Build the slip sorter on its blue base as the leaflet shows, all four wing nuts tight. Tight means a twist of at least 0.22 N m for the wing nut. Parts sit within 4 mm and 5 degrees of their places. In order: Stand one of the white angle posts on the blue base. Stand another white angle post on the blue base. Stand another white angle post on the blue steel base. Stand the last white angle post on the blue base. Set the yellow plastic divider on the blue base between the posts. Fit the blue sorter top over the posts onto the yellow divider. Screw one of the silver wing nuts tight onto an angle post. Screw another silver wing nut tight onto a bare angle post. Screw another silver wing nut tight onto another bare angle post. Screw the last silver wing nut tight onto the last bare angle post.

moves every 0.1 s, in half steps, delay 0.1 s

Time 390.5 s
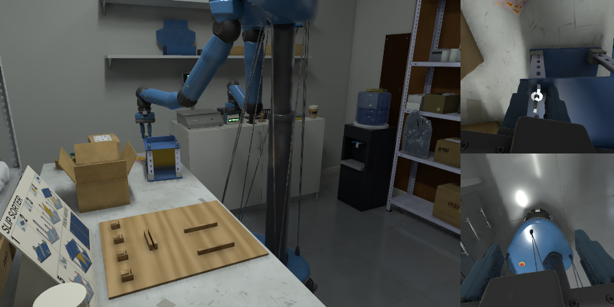C516 R507595761500600500594500535094e534558689 L389598674500600500600500508031e453538626

hold
L502496499
L502476499
L504454500
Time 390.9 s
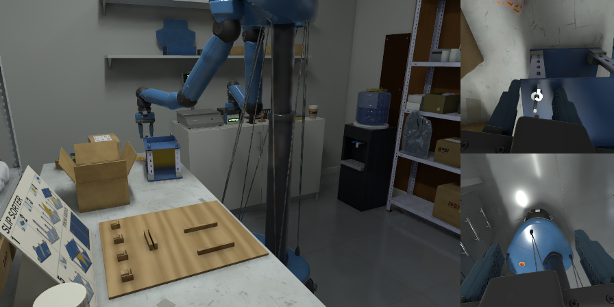C516 R507595761500600500594500535094e534558689 L389598674500600500600500508043e453538626

L521444501500502500500
L544450504500506500500
L571472506500508500500
L593496509500510500500
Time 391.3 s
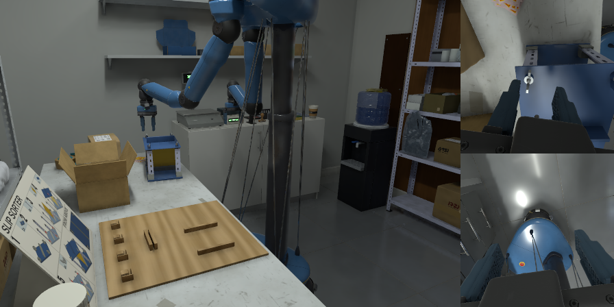C516 R507595761500600500594500535094e534558689 L394587674500600500600500506043e456540625

L610508513499512498500
L617512514499514498500
L616512512500514500500
L618512511499514498500
